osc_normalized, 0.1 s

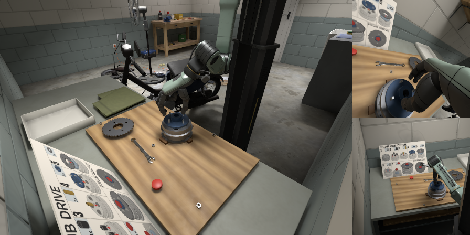R 462 233 147, 1 1 -100, 93 -38 1, 59, tips 20 17 148, 30 96 150, 8 95 150, -13 48 79. Base. Camera 668 815 534, -29 -77 -56, -93 36 -2

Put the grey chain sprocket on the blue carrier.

[0.117, -0.065, 0.001, -0.007, 0.011, 0.073, 0.18, -0.011, -0.125, 0.016, 0.000, 0.043, 0.004, -0.006, 0.051, 0.011, 0.000, 0.000, 0.030, 0.000, 0.000, 0.000]
